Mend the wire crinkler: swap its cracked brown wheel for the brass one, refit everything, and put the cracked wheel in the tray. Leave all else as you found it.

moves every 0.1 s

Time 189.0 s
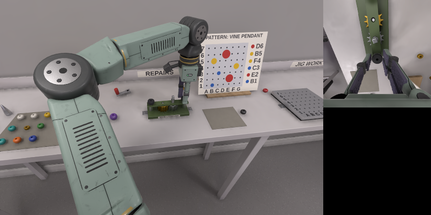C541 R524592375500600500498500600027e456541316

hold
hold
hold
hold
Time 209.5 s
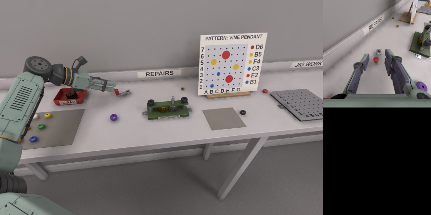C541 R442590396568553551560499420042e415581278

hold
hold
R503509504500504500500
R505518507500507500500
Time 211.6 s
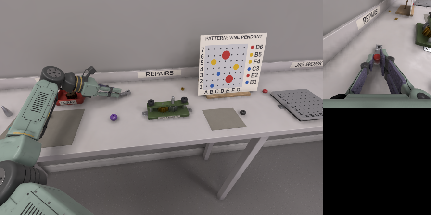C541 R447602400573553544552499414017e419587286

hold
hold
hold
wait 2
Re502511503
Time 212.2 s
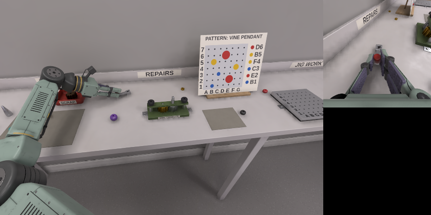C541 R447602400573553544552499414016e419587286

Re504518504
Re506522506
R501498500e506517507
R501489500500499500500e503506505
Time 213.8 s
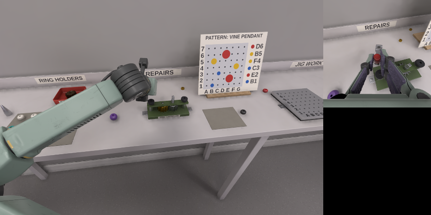C541 R492582376507559580600500491016e415567276

R546489475497471500500
R544489476498472500500
R542489476498473499500
R535492480498477499500
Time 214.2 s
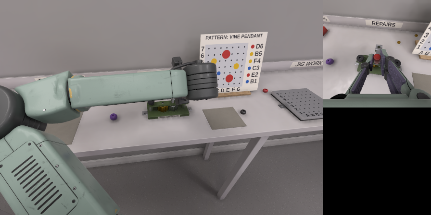C541 R510578365476561575595500531016e436544301

R528497484498483500500
R515503491498490500500
R506506496
R501505499
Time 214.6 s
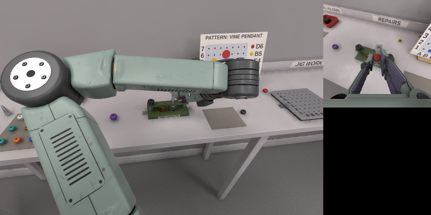C541 R518578360464563569589500546016e450537310

hold
hold
R500506501500499500500
R499510501500498500500
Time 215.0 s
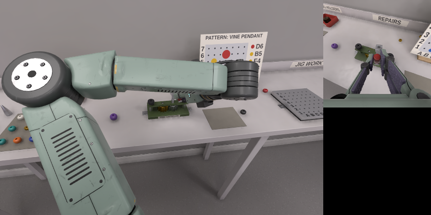C541 R518579361464563569588500547016e450538310

R499510501
R500506500
hold
hold
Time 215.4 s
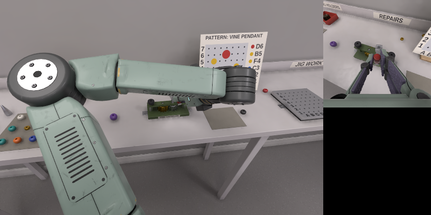C541 R518582361463563568588500548016e450539311

hold
R500504500
R500508500
R500508500
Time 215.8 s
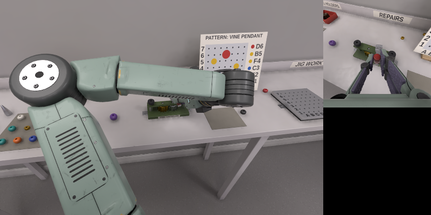C541 R518585361463563568588500548016e450539311

R500504500
R500503500
R500503500499500500519
hold
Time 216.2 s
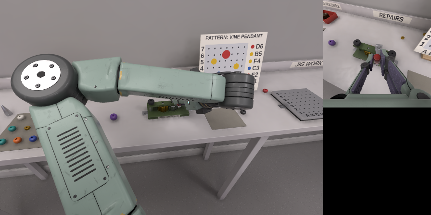C541 R518585361463562569588500548017e451539312

hold
hold
hold
hold
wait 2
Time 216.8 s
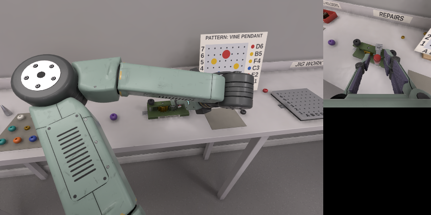C541 R518585361463563568588500548036e451539312

R502490497500500500534
R504479493500500500540
R506468489500500500540
R507461487500500500540
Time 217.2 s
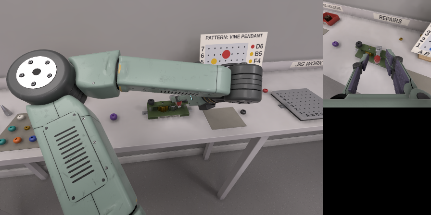C541 R519578358463563568588500548048e452536311

R507457488500500500540
R506457490500499500540
R505462491500499500540
R504472494501500500540
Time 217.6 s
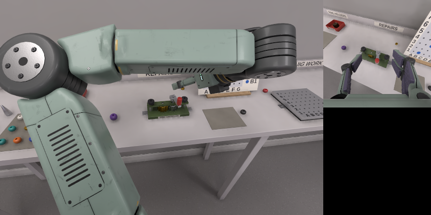C541 R521562354463563568588500548079e454529307

R502483497501500500537
R501491499
hold
R500499500
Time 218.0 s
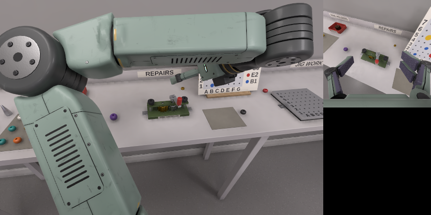C541 R522555352463563568588500548118e455527306

hold
hold
hold
hold
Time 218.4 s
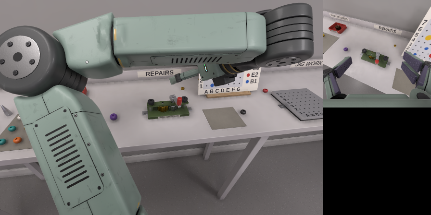C541 R522555352463563569588500548120e455527306

hold
hold
hold
hold
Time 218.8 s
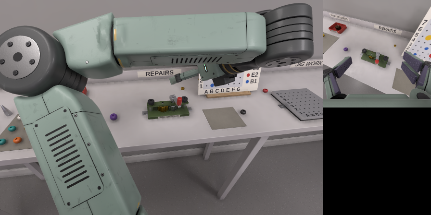C541 R522555352463563569588500548120e455527306

done
